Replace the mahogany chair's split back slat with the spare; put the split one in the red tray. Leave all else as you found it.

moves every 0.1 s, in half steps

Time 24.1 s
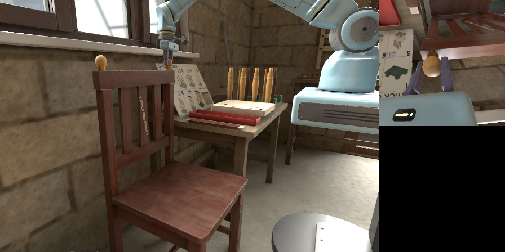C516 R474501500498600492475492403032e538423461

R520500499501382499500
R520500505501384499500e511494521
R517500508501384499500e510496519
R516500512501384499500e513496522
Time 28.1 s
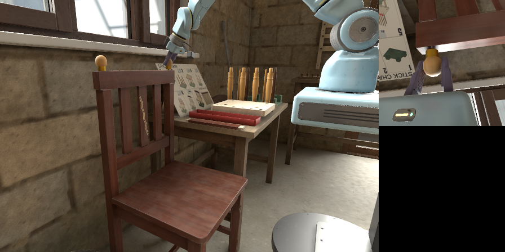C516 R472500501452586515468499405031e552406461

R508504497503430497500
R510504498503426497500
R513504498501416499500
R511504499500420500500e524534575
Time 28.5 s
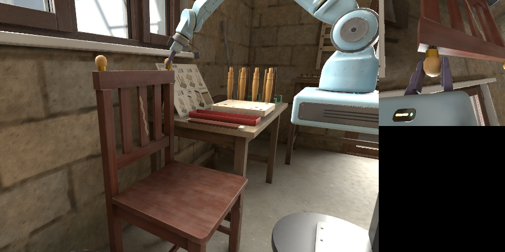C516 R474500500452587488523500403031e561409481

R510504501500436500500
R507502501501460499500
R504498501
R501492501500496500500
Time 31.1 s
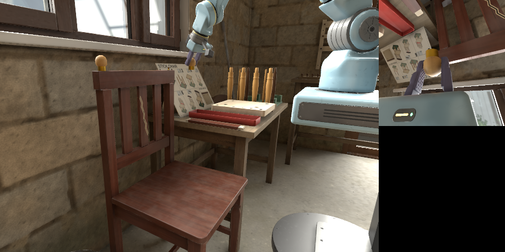C516 R497502485465587535428499430031e557396432

R513592474503524500500
R503606479
R496606483500498500500e445560526
R493606483499494499500
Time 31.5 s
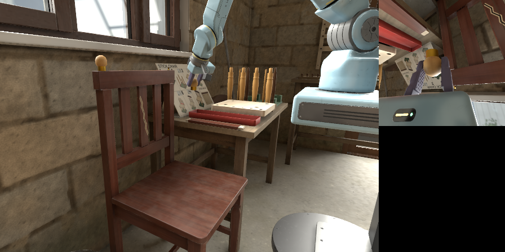C516 R499523480469586540422500438031e544408430

R491604484499492499500
R491604486500490500500
R491604486499490501500
R492604485500490500500
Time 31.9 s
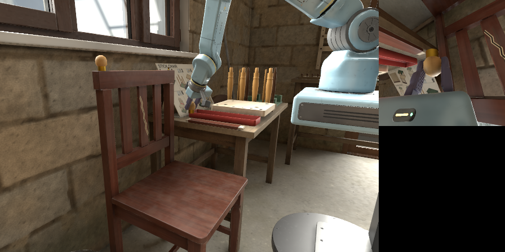C516 R497546477467587537426500433031e533425437

R492604485500490500500
R492602485500490500500
R494602486500490500500
R492604485500490500500
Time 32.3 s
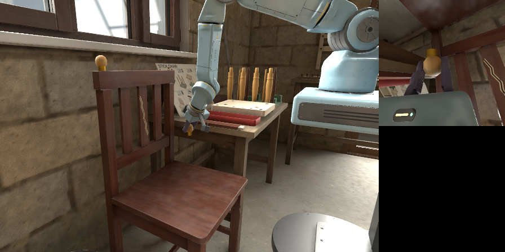C516 R495569473464587534431500428031e524445440

R492602485500490500500
R494602486500492500500
R494602486500492500500
R492596488500490500500
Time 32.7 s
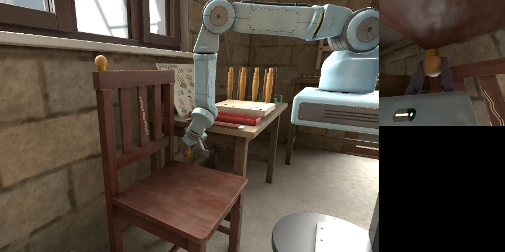C516 R493591470462587532436500423031e520466441

R494588489500492500500
R497562492500494500500
R498538493
R500522497
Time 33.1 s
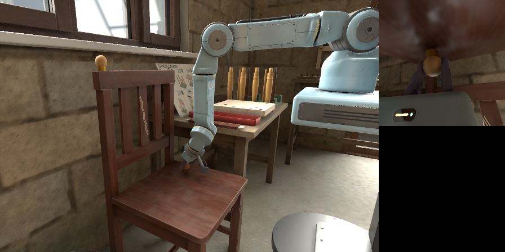C516 R492606469461587530440500420031e520481441

R500518500
R500512500
hold
hold
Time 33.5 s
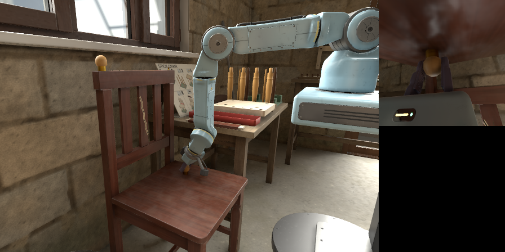C516 R492607468460587530440500420031e520483441

R500500500500500500500
hold
hold
hold
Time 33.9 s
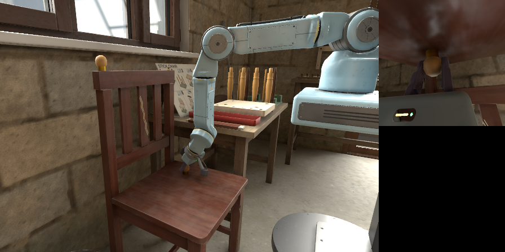C516 R492607468460587530440500420031e520483441

hold
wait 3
R500500500500500500510
R500500500500500500508
hold
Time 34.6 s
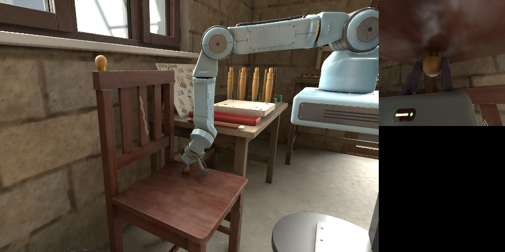C516 R492607468460587530440500420039e520482441

hold
R500500500500500500512
R498498496
R498494493500500500516
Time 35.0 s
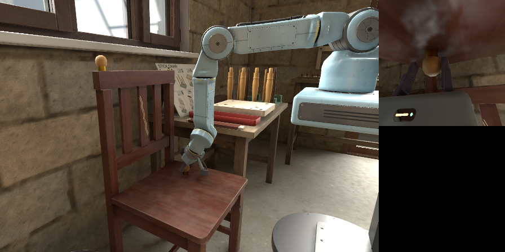C516 R492607468460587530440500420055e520482440

R501482490
R504470490
R508450488
R512434487497500500510
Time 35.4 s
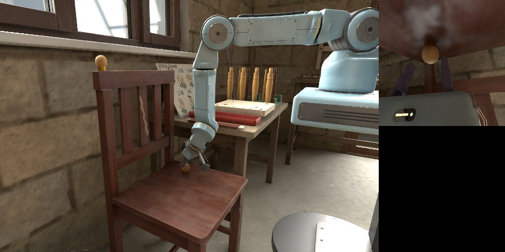C516 R493599466460587530440500420058e520476439

R502430483487504502500
R489434479476510503500
R478426470462516504500
R474410460453518504500
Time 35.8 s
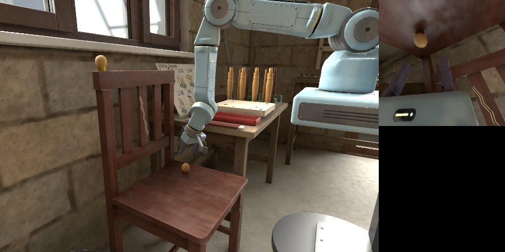C516 R491583460460590515433482428066e522458449

R469398459449520503500
R469396456449520500500
R471396458449520497500
R471398458449520492500
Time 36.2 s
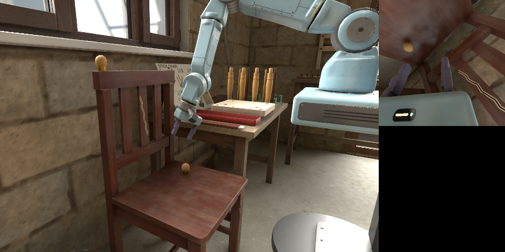C516 R485560450461591487423460450066e533440469

R471398458451520489500
R469398456453520487500
R468396455458522487500
R468398455464522486500
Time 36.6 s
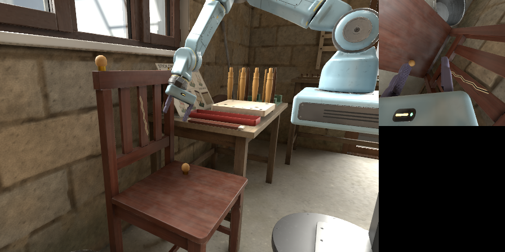C516 R478538441466587465413456477066e541429476

R466400454471522487500
R465400455477522487500
R463404454484524488500
R461406454491524489500
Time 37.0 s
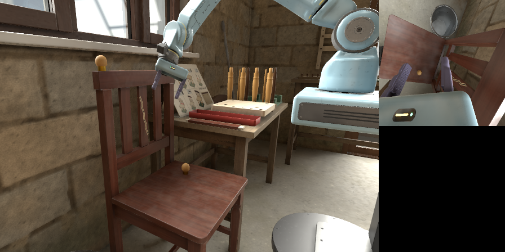C516 R471517431467584457407463500066e544418467

R459404453498526490500
R458406454502526491500
R450412460507528493500
R438418474512532495500
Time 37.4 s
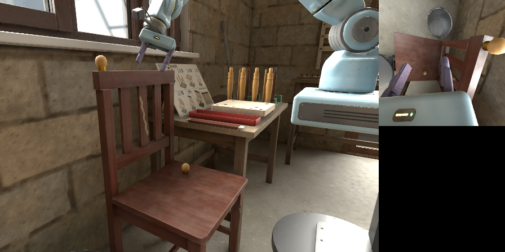C516 R460497422465588467407469518066e546407445

R420428488517534499500
R408444509519536503500
R400468531520534507500
R400484542523530510500
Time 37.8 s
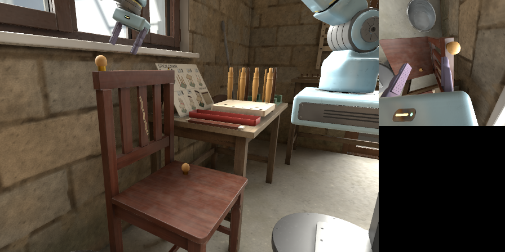C516 R440486425457590490414463536066e541412427

R419498543520522510500
R442504532515514508500
R470504522
R489504509503502503500
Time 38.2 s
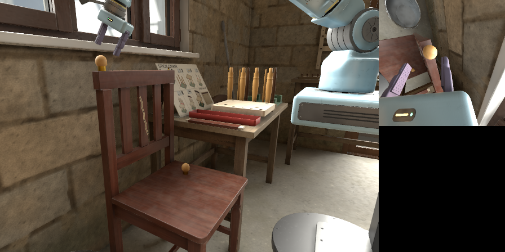C516 R430487431453588502419456540066e534424423

hold
hold
hold
hold
hold
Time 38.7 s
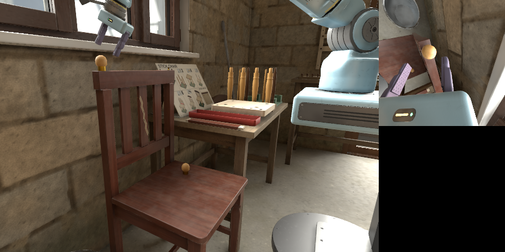C516 R430487431452588502420456540066e534424423

R497510506490522496500
R498520511480546493494
R498532514471568490500
R501534514467584489486
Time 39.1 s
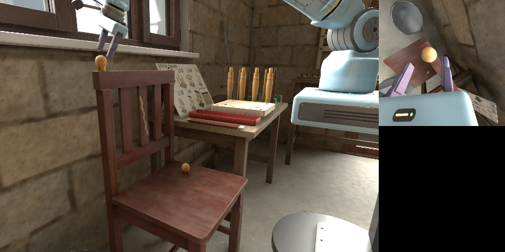C516 R430491434459591505440469574058e531429422

R505538510468592488500
R507540504470592489493
R508536500474584490500
R507530495477574490500
